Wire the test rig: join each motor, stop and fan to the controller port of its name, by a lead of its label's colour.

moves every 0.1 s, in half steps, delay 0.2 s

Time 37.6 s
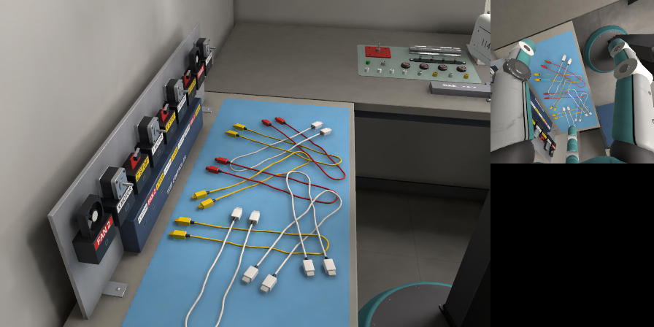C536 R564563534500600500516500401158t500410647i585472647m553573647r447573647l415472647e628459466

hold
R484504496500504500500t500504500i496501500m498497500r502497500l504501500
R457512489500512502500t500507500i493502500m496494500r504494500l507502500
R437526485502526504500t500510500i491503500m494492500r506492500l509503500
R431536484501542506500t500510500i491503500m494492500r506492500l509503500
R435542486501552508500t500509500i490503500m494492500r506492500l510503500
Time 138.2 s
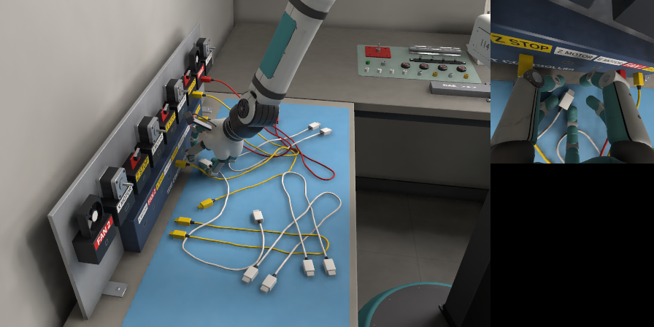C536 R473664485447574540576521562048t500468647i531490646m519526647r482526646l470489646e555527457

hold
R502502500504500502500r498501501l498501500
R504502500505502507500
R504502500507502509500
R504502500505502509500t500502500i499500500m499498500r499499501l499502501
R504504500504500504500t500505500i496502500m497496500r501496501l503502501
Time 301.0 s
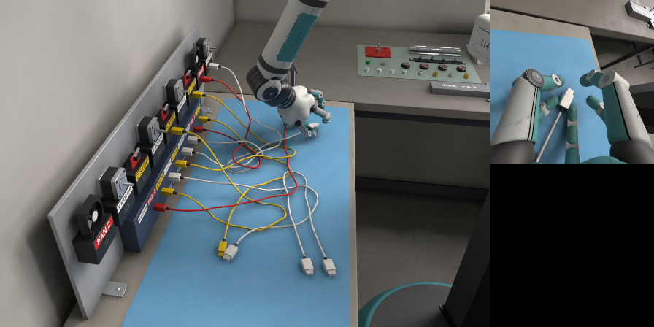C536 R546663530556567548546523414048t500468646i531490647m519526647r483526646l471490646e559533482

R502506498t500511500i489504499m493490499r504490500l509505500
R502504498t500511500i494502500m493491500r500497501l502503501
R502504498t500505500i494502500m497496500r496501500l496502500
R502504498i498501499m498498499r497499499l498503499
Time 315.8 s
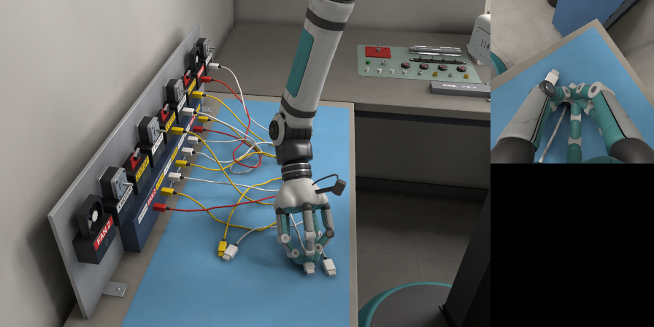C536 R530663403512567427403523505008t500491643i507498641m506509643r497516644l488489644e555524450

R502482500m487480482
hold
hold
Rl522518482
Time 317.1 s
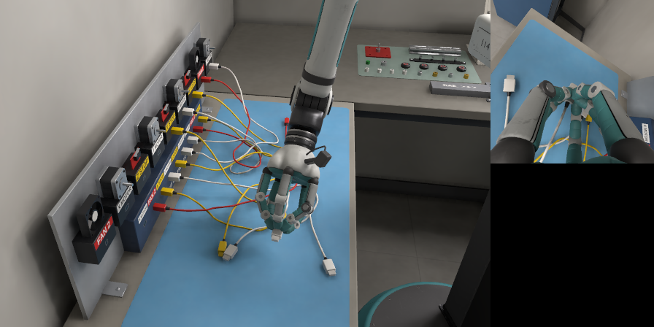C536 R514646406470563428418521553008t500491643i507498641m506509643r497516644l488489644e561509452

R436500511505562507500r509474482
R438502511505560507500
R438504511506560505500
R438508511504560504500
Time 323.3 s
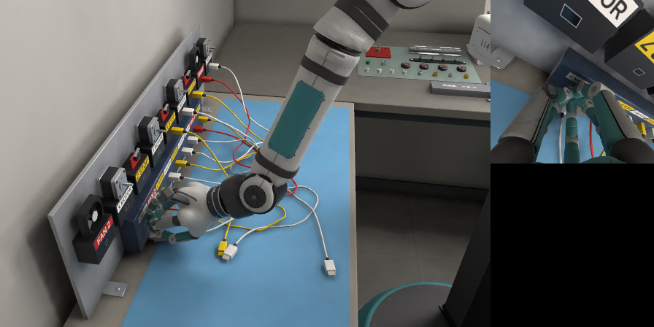C536 R456657419416550522539528587001t500492643i510497643m504507644r493507644l490496645e558538423

R524506499497530492500
R520504502499530492500r497504501l495499501
R515504506499532494500i501499500m501502500
R515506510497530494500r501501500
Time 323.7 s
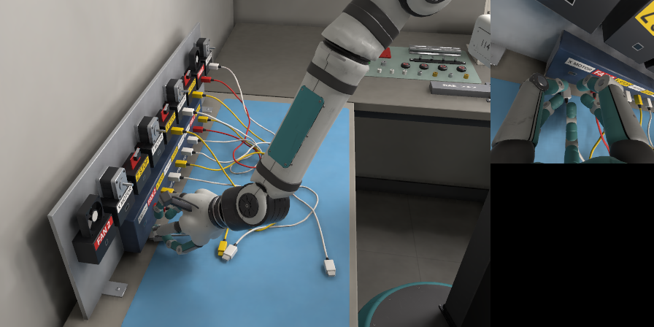C536 R462659418426555539560527576031t500476646i523493646m514518647r485518646l477493647e560539418

R512514516499518494500i499500500
R506518517498506498500l501499500
R504518515t500501500
R503514508m499499500r501499500l502500500
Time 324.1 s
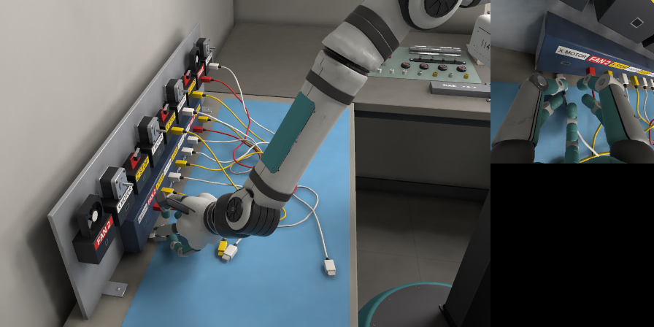C536 R465661420436559550573524564033t500475646i524493646m514519647r485520646l476493647e561542415

R502508502t500504500i496501500m497496500r502497500l505501500
R502508502t500504500r501498501l505502500
R502508502t500504500i496501500m497496500r500497501l505502500
R502506502t500504500i496501500m497496500r500497501l505502500
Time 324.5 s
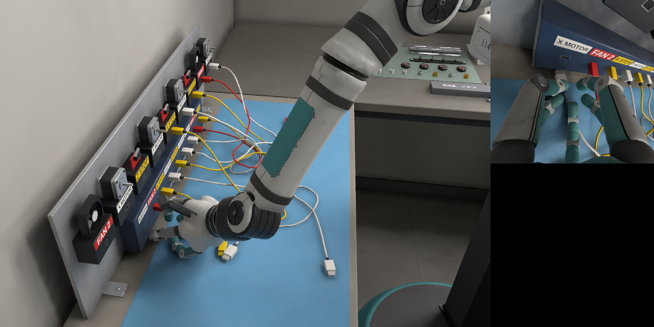C536 R465664421436559549573525564027t500478646i522493646m513517647r489518646l480493647e561545416

R500506502t500504500i496501500m497496500r500496501l505502500
R500506502t500504500i496501500m497496500r499496501l505502500
R500506502t500504500i495501500m496496499r499495500l505503499
R500506502t500504500i495501500m496496499r499494500l505502499
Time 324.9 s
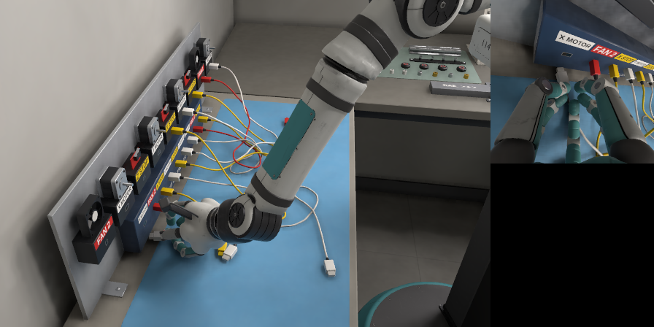C536 R466665421437559550573524564017t500483646i517494646m510513647r494516646l486495647e561546415

R500506500t500504500i495502500m496496500r499494500l505502500
Rt500504500i495502500m496496500l504501500
R500502498t500505500i495502500m495495499r499494500l506502502
R503498494t500505500i494502499m493493501r499493500l507502501
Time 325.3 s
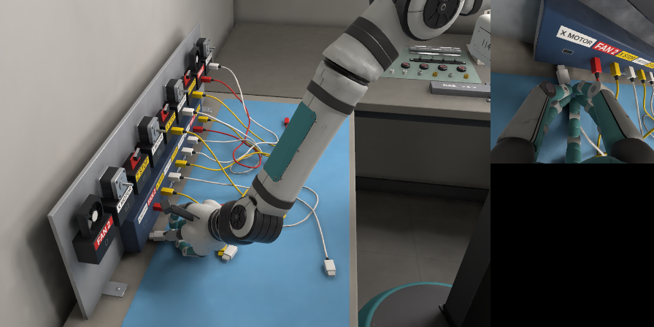C536 R466666421437559550573524564010t500487647i513496647m509510648r496513647l490497647e561546415

R510498485t500506500i492503501m493493500r500492500l508502500
R519498476t500507499i491503500m492492497r502491501l508501498
R526498469t500509498i490504498m492491495r503490500
R530498467t500511498i490504496r503489498
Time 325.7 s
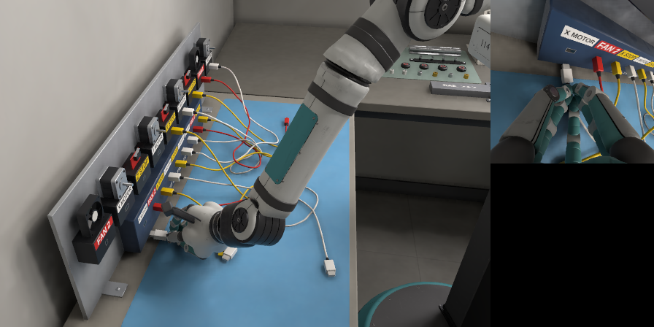C536 R467666419436559550573525564007t500489649i510496651m508508652r496511649l493499651e561546414

R528500471m494496497l506501498
R523500476500500500500t500514492i483507492m488487492r508483492l515504493
R516500484t500523485i470511482m480477482r516473482l528507483
R509502489t500526482i465513477m477472477r519469477l533509478
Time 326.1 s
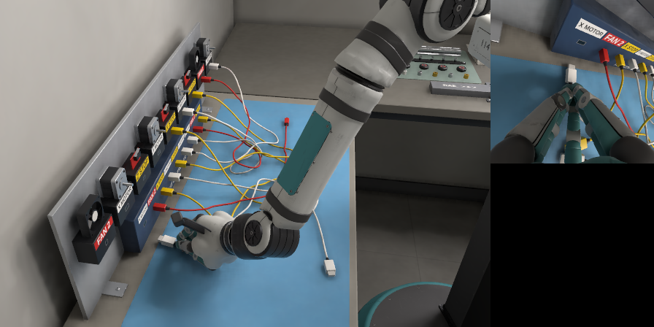C536 R473666412436558550572525564003t500491651i510495652m507506651r497510652l493499651e564545409

R504500496t500514489i478509486m486483487r511479486l520505487
Rt500493496i502501495m501505496r496499495l495497496
R504498500t500479498i522495497m513522498r485515496l475490499
Rt500478499i521496495m513522496r481520496l475491497
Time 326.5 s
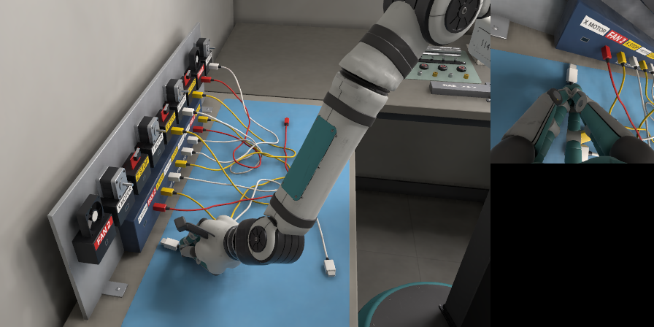C536 R474666410436558550573525564002t500490649i509495652m506504651r498510651l494500650e564545408

Rt500484500r481519496
Rr483519497l481495500
Rr482518500l481495502
Rr482519503l480495503
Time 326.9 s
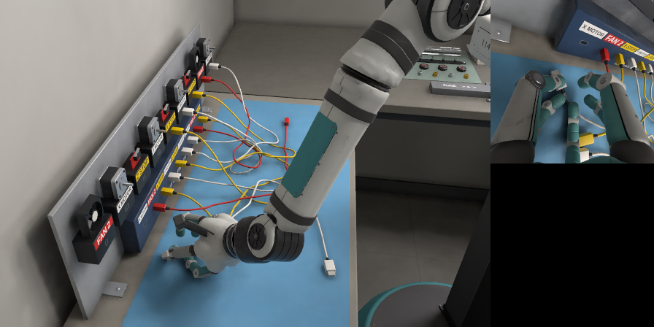C536 R473664410436559550573525564039t500468647i528491647m518524646r489518641l481493643e564544408

Rr481519506l479495505
Rr480519507l478495505
R510514503r480519508l478495506
R510512503r479520508l477495506
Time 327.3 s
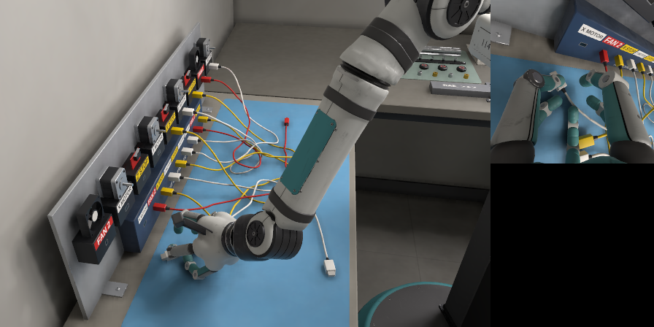C536 R473663410436559549573525564045t500468647i530490647m520526646r486522639l476491642e564544408

R510506503r479520508l477495506
R509500505
R505494507500500500500r482517505l481496503
R499486510500498498500r485513503l485498502
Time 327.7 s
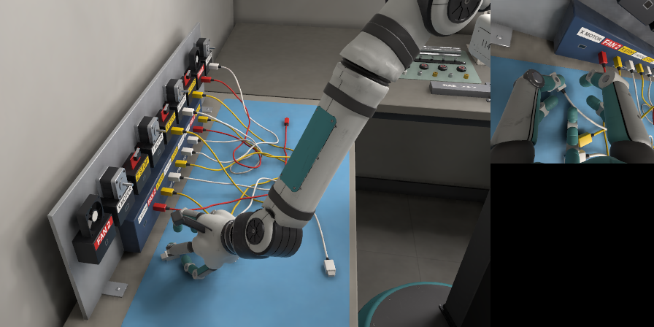C536 R473662410436559549573525564051t500468647i530490647m520526646r480528646l467489647e564543409

R490480513498496498500l489499502
R482476516496496498500r493508502l496500501
R476478515496496496500r498503501l508502499
R474484515496496496500r509493499l515503497
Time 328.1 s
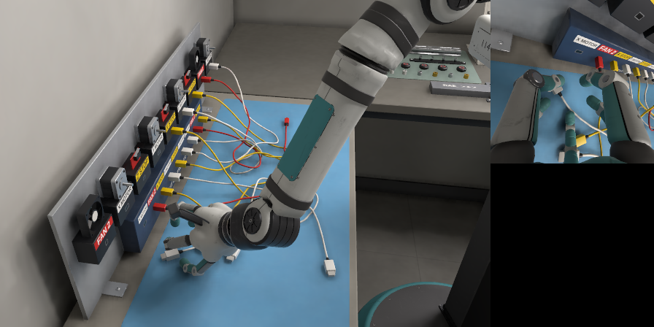C536 R471659411436561547572524565061t500468647i530490647m520526646r467538649l453487650e564539410

R478490514r514487497l514503497
R485494510498498498500r513488497
R491498507498498498500l504501499
R495498506l502500500
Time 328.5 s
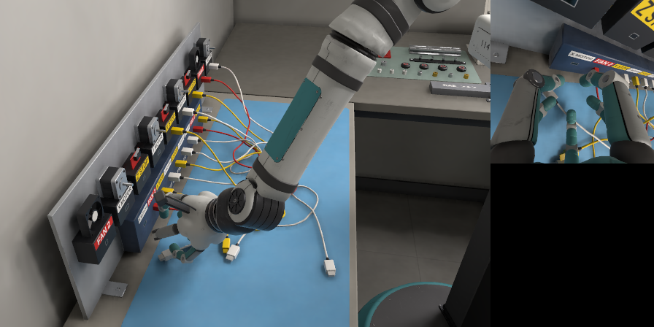C536 R466656414437564545571524566052t500468647i530490647m520526646r477530648l467490647e562536414

hold
hold
hold
R500496500500480500500
R500496498500462500500
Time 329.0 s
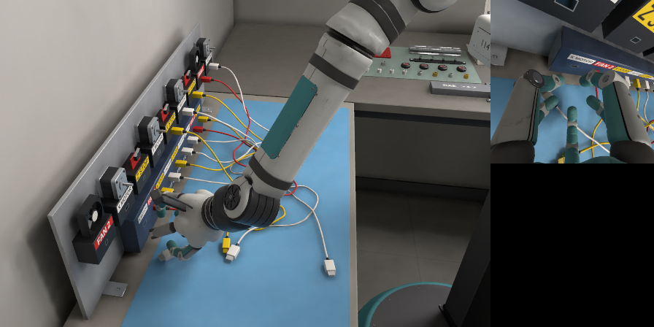C536 R465657414437564544571524567050t500468647i530490647m520526646r480527647l469490647e562536414

R502498496500454500500
R502500496500454502500
R502500496498454502500
R500498496498456500500
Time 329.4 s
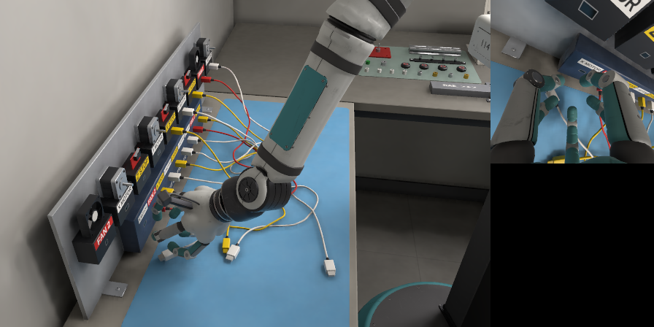C536 R464656413426564523547523585050t500468647i530490647m520526646r480527647l469490647e561530419

R500498496500456500500
R500498496500456500500
R501498494500454500500
R501496494500454502500
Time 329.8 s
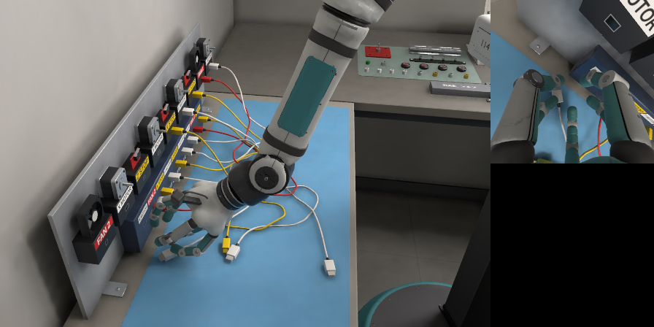C536 R464656411423564501521524595050t500468647i530490647m520526646r480527647l469490647e559527424

R500498496500454502500
R498498496498456500500
R498498496498456500500
R498498496500454502500
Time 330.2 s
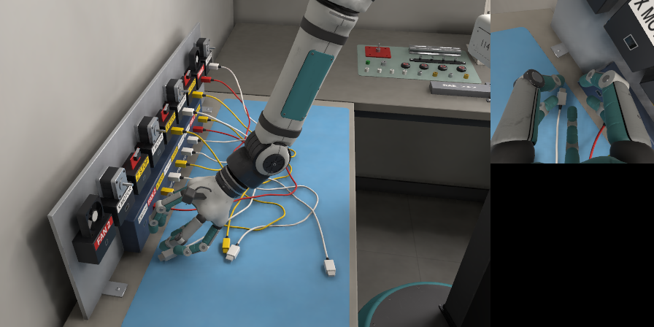C536 R464656408427563473485524596050t500468647i530490647m520526646r480527647l469490647e556526435

R500498496500464502500
R502498498500482500500
hold
hold
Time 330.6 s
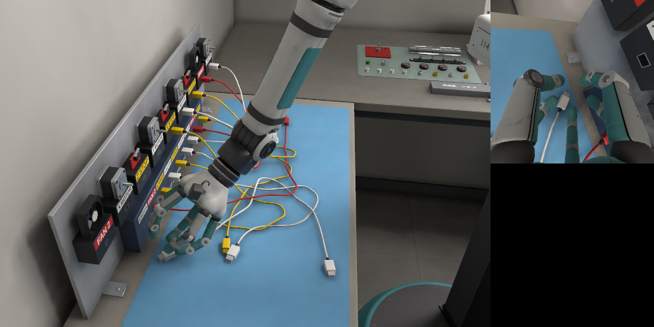C536 R464656407435563457463524590050t500468647i530490647m520526646r480527647l469490647e555528441

hold
R497508508
R495516511
R497522510
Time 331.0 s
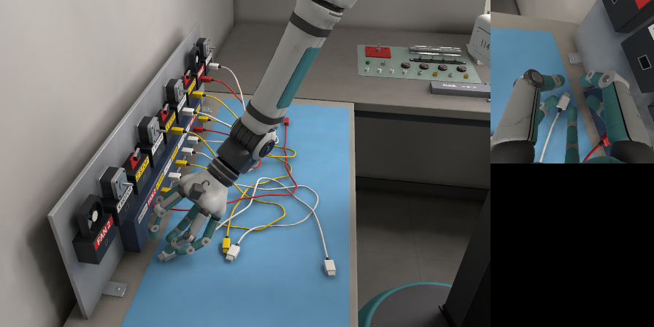C536 R464657407436563456462523590050t500468647i530490647m520526646r480527647l469490647e555528441

R500522504
R502520502
R502516500t500503499i498501500m499499500r502498499l502501500
R504510502t500506499i495502500m497496500r504495499l505502500
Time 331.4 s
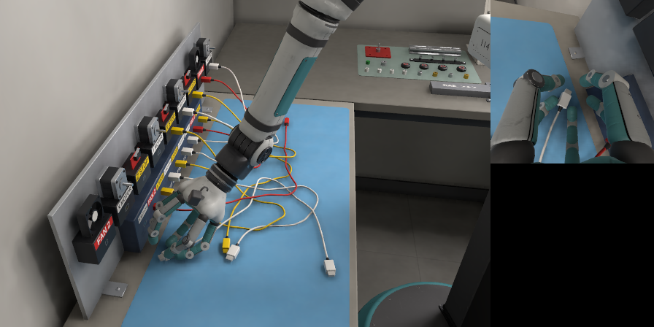C536 R463662408436563456462524590050t500468647i530490647m520526646r480527647l469490647e554533442

R504508502t500509500i492503500m495494500r504493500l507503500
R504508502498500500500t500511500i490503500m494492500r505491500l509504500
R504508502t500511500i489503500m493491500r505490500l510505500
R504506502t500506500i490503500m493490500r500496500l502503500
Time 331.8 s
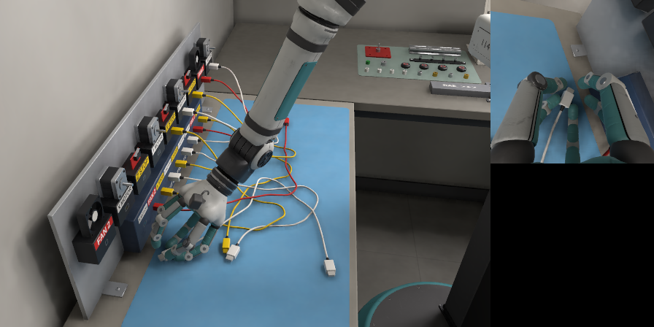C536 R463664408436563456462524590037t500475647i525492647m516522647r486522646l476490646e554535442

R504504502t500505500i494502500m497496500r496501500l496502500
R504504502t500503500i496502500m497496500
R504506504t500503498i495502497m497497497r501493498l505505498
Rt500508495i486504491m492489492r507485493l515508493
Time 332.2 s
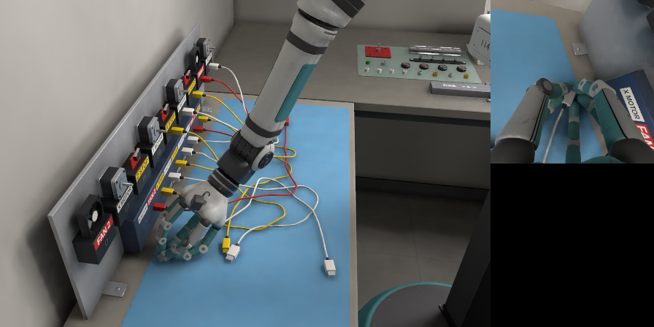C536 R463665409436563456462524589020t500484647i515495647m510514647r490519646l481490646e554536442

R504506502t500515490i478507483m486481484r512477486l524512485
Rt500518488i476508480m485479481r513473480l527515480
Rt500510494i485505489m491486489r507480488l518514488
R504494500i486504490l516514488
